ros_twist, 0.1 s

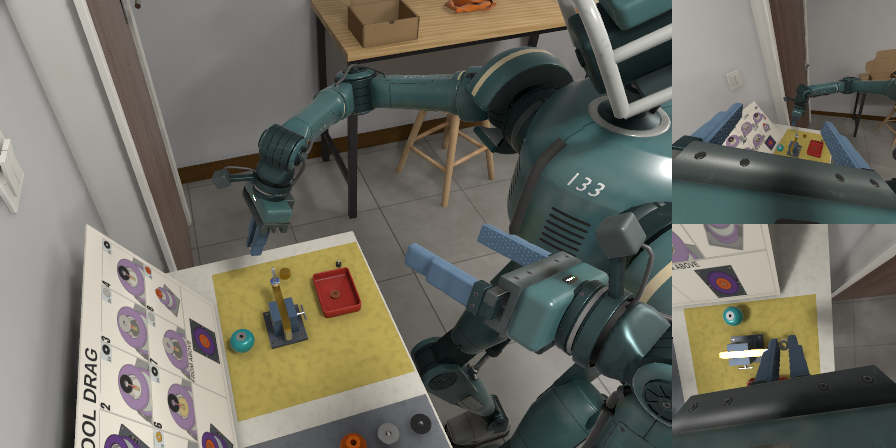R 534 -218 130, 34 4 -94, 12 -99 0, 13. L 368 173 461, 42 -90 -11, -86 -35 -38, 110. Base. Camera 577 486 841, -19 -69 -69, -96 29 -2

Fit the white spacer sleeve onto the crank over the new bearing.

right_twist: {linear: {x: -0.074, y: 0.106, z: -0.012}, angular: {x: 0.00, y: -0.03, z: -0.04}}
right_gripper: {position: 0.010}
left_twist: {linear: {x: 0.000, y: 0.000, z: 0.000}, angular: {x: 0.00, y: 0.00, z: 0.00}}
left_gripper: {position: 0.110}
cmd_vel: {linear: {x: 0.000, y: 0.000}, angular: {z: 0.00}}
